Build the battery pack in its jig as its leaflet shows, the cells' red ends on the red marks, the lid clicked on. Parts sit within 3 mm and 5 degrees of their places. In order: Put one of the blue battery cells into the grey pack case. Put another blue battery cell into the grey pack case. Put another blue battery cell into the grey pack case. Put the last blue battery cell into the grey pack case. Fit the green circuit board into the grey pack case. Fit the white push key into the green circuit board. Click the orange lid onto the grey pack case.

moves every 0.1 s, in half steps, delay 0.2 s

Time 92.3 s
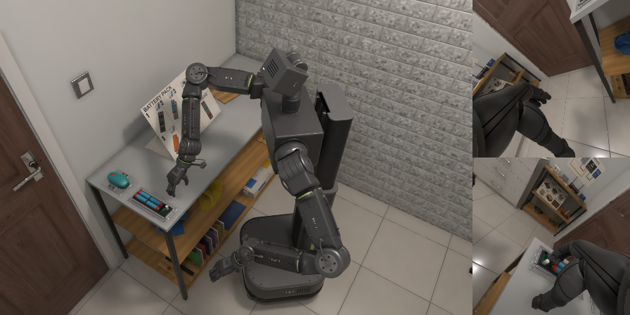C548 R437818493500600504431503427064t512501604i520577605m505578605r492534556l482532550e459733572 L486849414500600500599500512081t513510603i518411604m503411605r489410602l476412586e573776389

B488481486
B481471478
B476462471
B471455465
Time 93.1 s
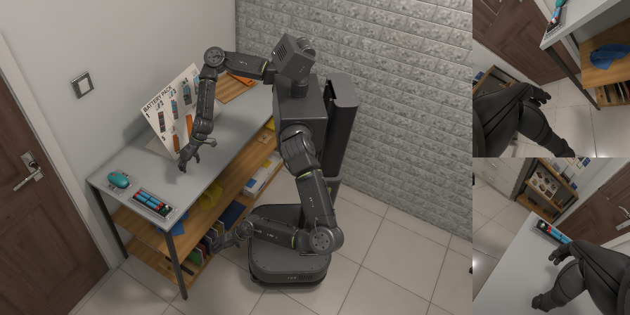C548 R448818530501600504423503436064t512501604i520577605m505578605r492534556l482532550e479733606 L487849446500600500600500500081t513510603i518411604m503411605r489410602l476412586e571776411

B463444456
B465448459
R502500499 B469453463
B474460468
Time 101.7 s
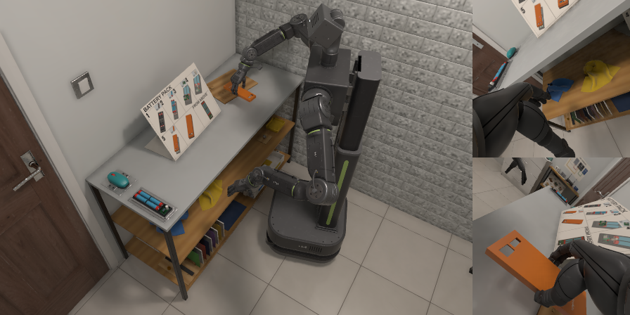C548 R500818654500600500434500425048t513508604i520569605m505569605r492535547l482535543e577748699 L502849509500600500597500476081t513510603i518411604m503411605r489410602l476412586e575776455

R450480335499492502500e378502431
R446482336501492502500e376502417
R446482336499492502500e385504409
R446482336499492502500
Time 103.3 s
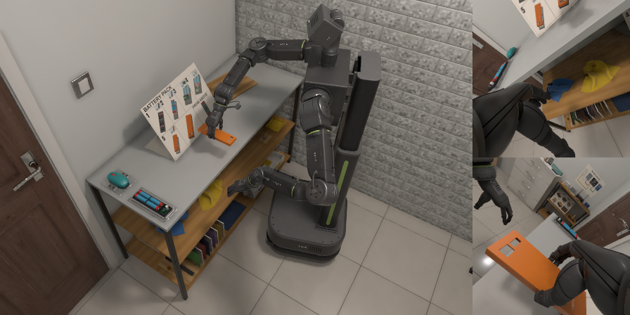C548 R474812569500600500444500417048t513508604i520569605m505569605r492535547l482535543e525752650 L502849509500600500597500476081t513510603i518411604m503411605r489410602l476412586e575776455

hold
Rt500516498i500492499m499493499r499501499
R503500503
R503500505
hold
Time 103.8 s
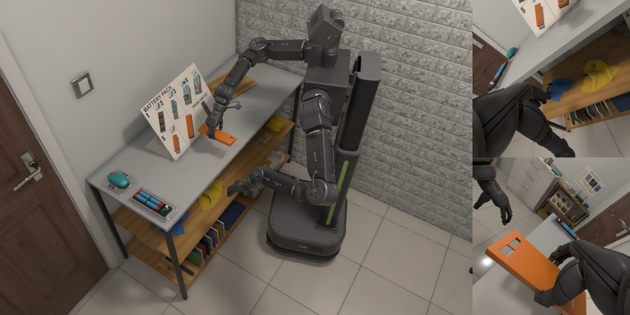C548 R474812569499600500444500417048t512508604i520569605m505569605r492536547l482535543e525752650 L502849509500600500597500476081t513510603i518411604m503411605r489410602l476412586e575776455

hold
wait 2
B502504500
B504512500
B508522500
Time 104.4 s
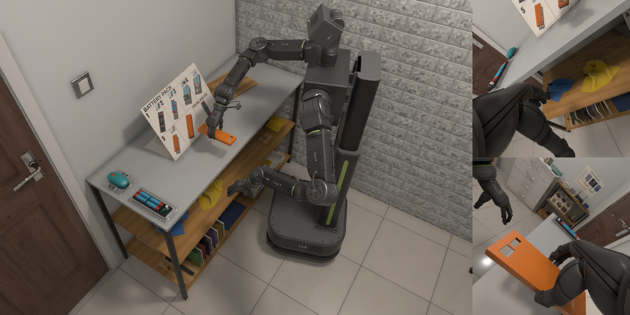C548 R474812570499600500444500417048t512508604i520569605m505569605r491536547l482535543e526752651 L502849509500600500597500476081t513510603i518411604m503411605r489410602l476412586e575776455

R498500494 B511531501
B514539501
B517546501
B519552501
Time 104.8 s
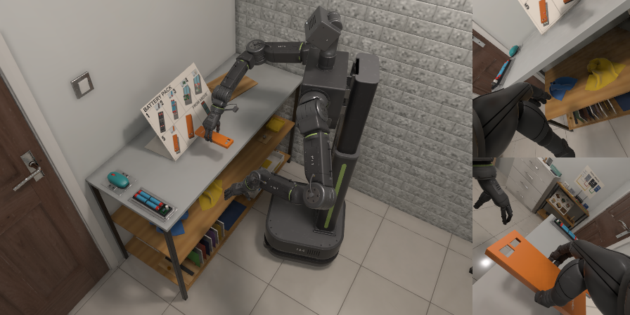C548 R469812563499600500444499417048t512508604i520569605m505569605r491536547l482535543e521752644 L497848502500600500597500476081t513510603i518411604m503411605r489410602l476412586e570776448

B521557501
B522560501
B523563501
B524565501
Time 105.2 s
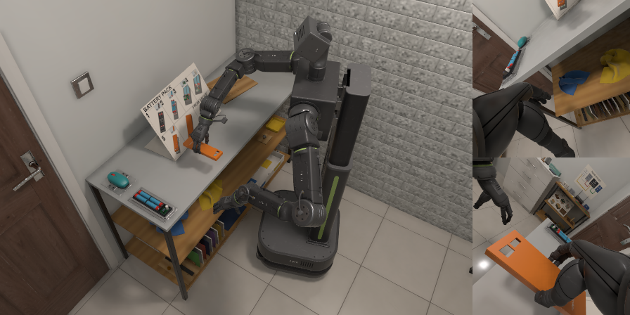C548 R457812544499600500445499417048t512508604i520569605m505569605r491536547l482535543e508752625 L485849483500600500597500477081t513510603i518411604m503411605r489410602l476412586e558776430

B524566501
B524564501
B522561502
B521557502
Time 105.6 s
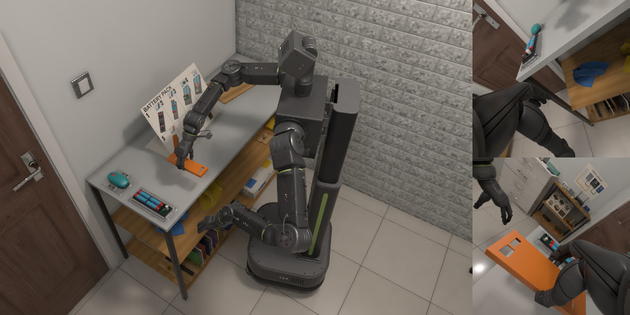C548 R441812519499600500445500417048t512508604i520569605m505569605r491536547l482535543e492752601 L469849459500600500597500477081t513510603i518411604m503411605r489410602l476412586e543776406

B519552501
B517546500
B514538501
B511530501
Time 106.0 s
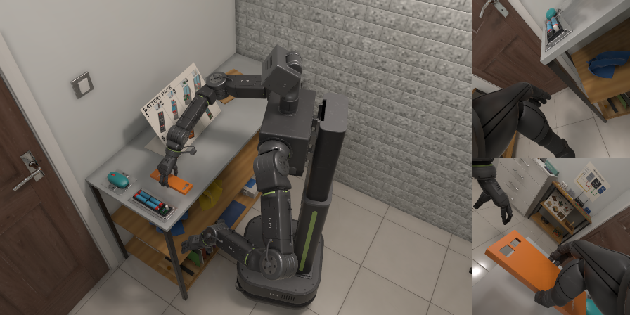C548 R427812497499600500445500416048t512508604i520569605m505569605r491536547l482535543e478752579 L455849437500600500597500477081t513510603i518411604m503411605r489410602l476412586e530776385

B508522500
B505513500
Rt502516498
hold
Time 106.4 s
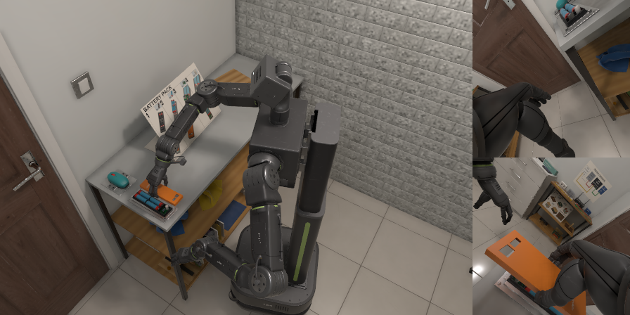C548 R419812485499600500445500416048t512508604i520569605m505569605r491536547l482535543e470752568 L448849425500600500597500478081t513510603i518411604m503411605r489410602l476412586e522776373

hold
hold
hold
hold
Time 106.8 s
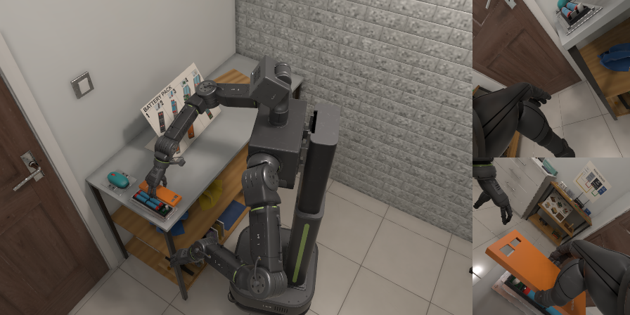C548 R418812485499600500445499416048t513508604i520569605m505569605r491536547l482535543e469752566 L447848425500600500597500478081t513510603i518411604m503411605r489410602l476412586e521776372

hold
hold
R489512507 L502498501
R474528511
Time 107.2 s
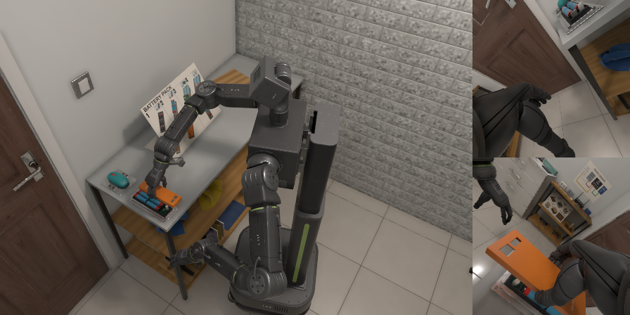C548 R418812484499600500445500416048t513508604i520569605m505569605r491536547l482535543e469752566 L447849424500600500597500478081t513510603i518411604m503411605r489410602l476412586e521776372

R453548517
R441560520
R444566521500502500500
R455562516
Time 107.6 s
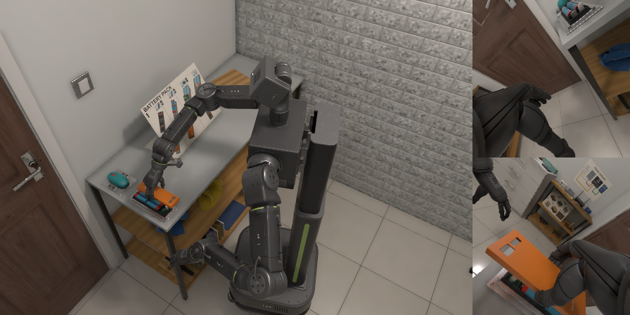C548 R414816486500600500445500416048t513508604i520569605m505569605r491536547l482535543e469755564 L447849424500600500597500478081t513510603i518411604m503411605r489410602l476412586e521776372

R472550512
R488538507
hold
hold
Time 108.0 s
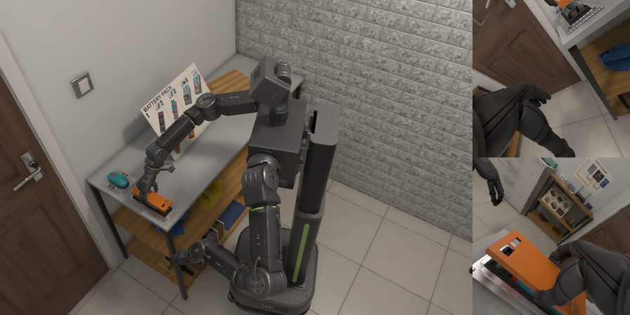C548 R406827489501600500445500417048t513508604i520569605m505569605r491536547l482535543e470763557 L447849424500600500597500478081t513510603i518411604m503411605r489410602l476412586e521776372

R501500502
hold
hold
hold
hold
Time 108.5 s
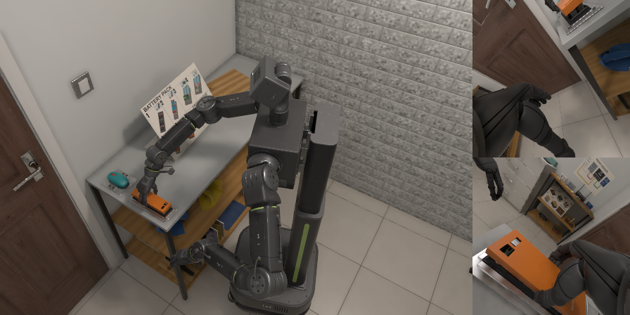C548 R405830489500600500445500417048t513508604i520569605m505569605r491536547l482535543e470764556 L447849424500600500597500478081t513510603i518411604m503411605r489410602l476412586e521776372

R502498501
R503502503
R505508503501498502500t500516498m500493499
R505512503
R503512503501500502500
R503512503
R502512501
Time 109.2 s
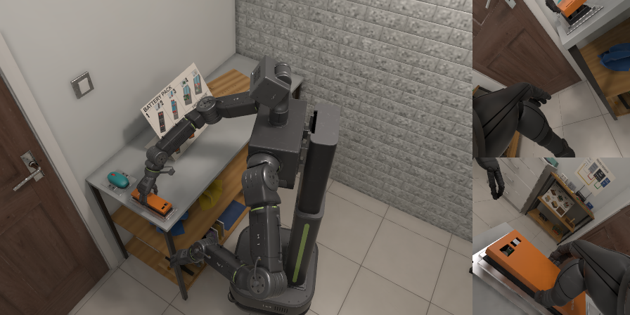C548 R405831489499600500445500416048t512509604i520569605m505569605r491536547l482535543e470765556 L447849424500600500597500478081t513510603i518411604m503411605r489410602l476412586e521776372

R504514501
hold
R502504501
hold
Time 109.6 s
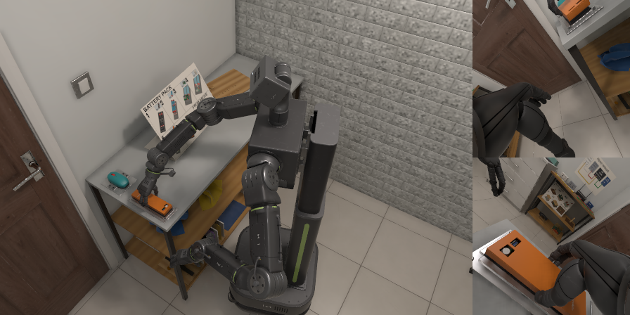C548 R405834489499600500445500417048t512509604i520569605m505569605r491536547l482535543e471766556 L447849424500600500597500478081t513510603i518411604m503411605r489410602l476412586e521776372

hold
R502500501
R502502501t501525496i499487499m500488498r500500501
R502504501t502533492i498483498m500484496
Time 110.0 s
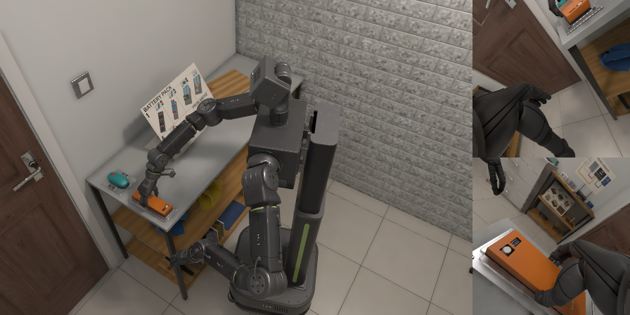C548 R405834489499600500445500417048t512509604i520569605m505569605r491536547l482535543e471767555 L447849424500600500597500478081t513510603i518411604m503411605r489410602l476412586e521776372

R502506501t502534492
R502508501t503535491i498482497m500483496r500500499
R502510501
R502512501
R502514501
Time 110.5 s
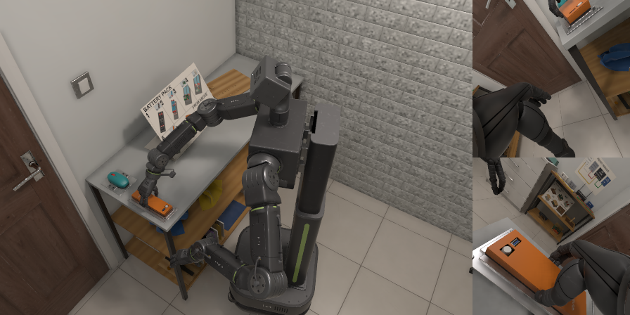C548 R405835489499600500445499417047t512509604i520569605m505569605r491536548l482535543e471767555 L447849424500600500597500478081t513510603i518411604m503411605r489410602l476412586e521776372

hold
hold
hold
R501500502
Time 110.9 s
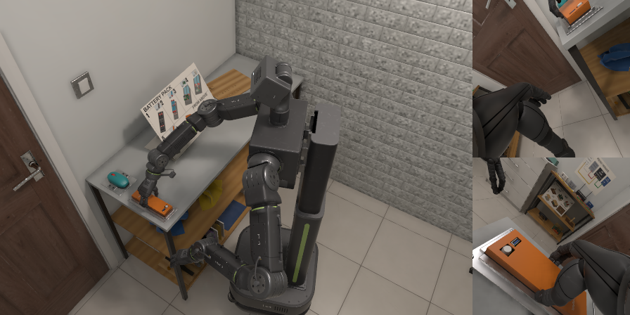C548 R405835489499600500445499417047t512509605i520568605m506569605r491536547l482535543e471768554 L447849424500600500597500478081t513510603i518411604m503411605r489410602l476412586e521776372

hold
hold
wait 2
R502498501
hold
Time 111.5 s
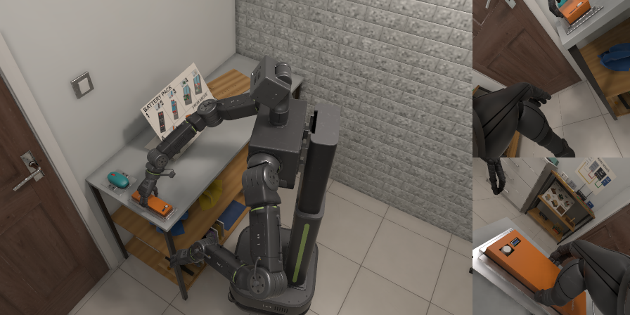C548 R405835489499600500445500417047t513509605i520568605m506568605r491536547l482535543e471768555 L447849424500600500597500478081t513510603i518411604m503411605r489410602l476412586e521776372

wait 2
R504506501t502529494i499486498m499487497
R504512501t500511499i500495500m500495499
R504512501t500499500i500501500m500501500
Rt500499500i500501500
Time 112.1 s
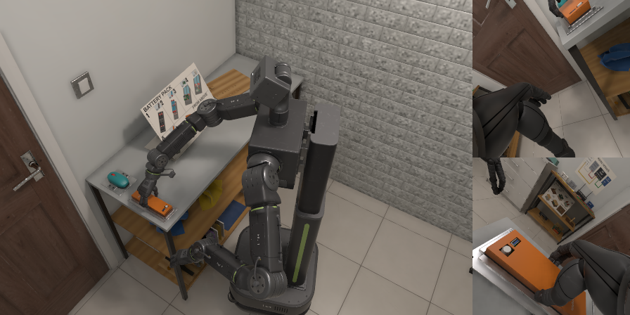C548 R405835489499600500445500417047t513509605i520568605m505569605r491536547l482535543e471767555 L447849424500600500597500478081t513510603i518411604m503411605r489410602l476412586e521776372

Rt500498500i500502500m500502500
Rt501498500i500502500m500502500
R503502503502500499500t501495500i500505500m500505500r500500501l500500501
Rt500493500i500510500m500510500r500500503l500500502
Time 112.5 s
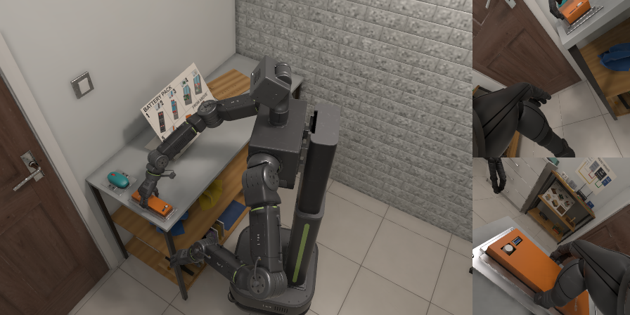C548 R405836489499600500445499417051t512506604i520570605m505570605r491536547l482535543e471768554 L447849424500600500597500478081t513510603i518411604m503411605r489410602l476412586e521776372

Rt500495500i500511500m500511500r500499503l500499503
R502498501t500499500i500506500m500510500r500498505l501498505
R502480501i500499500m500502500r500499503l500499503
R504454501499500502500i500496500m500497500r500500503l500500502
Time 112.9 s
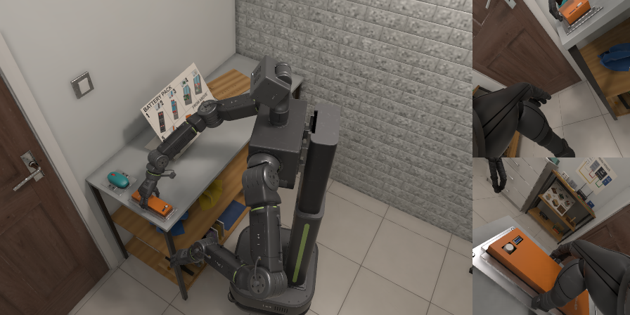C548 R405836489499600501445500417066t513500605i520579605m506578605r491535549l482535545e471768554 L447849424500600500597500478081t513510603i518411604m503411605r489410602l476412586e521776372

R516428498m500495500r500500502l500500501
R528410495l501499502
R536408495r500500502e493444543
R536418495e495448536
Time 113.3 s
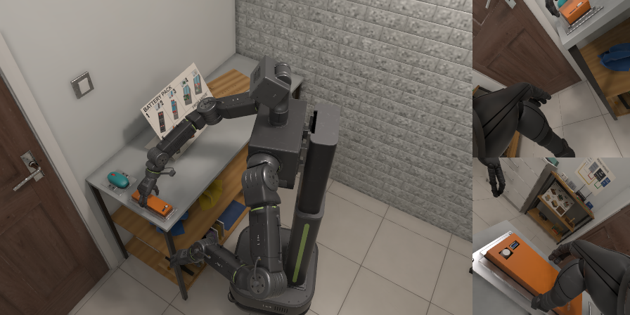C548 R406831489498600501445499417065t513501605i520578605m505579605r491534553l482533548e470765557 L447849424500600500597500478081t513510603i518411604m503411605r489410602l476412586e521776372

R530444496r500500501
R524468496
hold
hold
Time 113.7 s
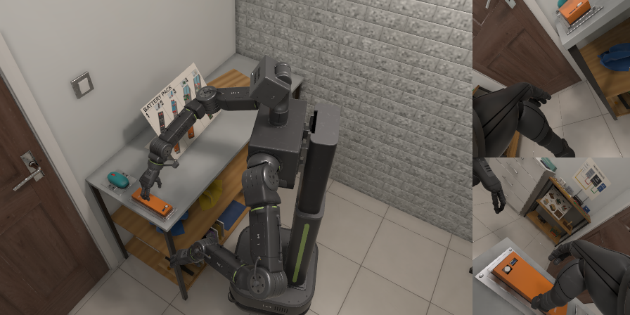C548 R411817488497600501445499417064t513501605i520577605m505577605r492534555l482532550e470756564 L447849424500600500597500478081t513510603i518411604m503411605r489410602l476412586e521776372

hold
hold
hold
hold
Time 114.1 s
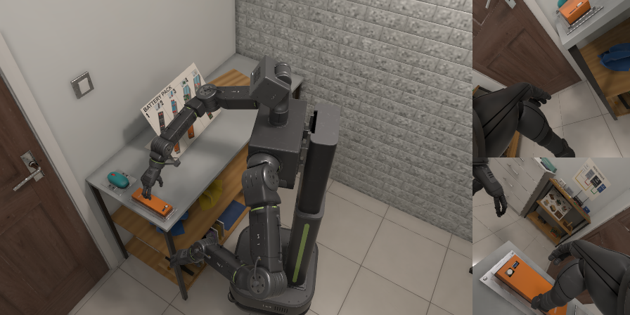C548 R412815488498600500445499417064t513501605i520577605m505577605r492534555l482532550e470756565 L447849424500600500597500478081t513510603i518411604m503411605r489410602l476412586e521776372

hold
hold
hold
hold
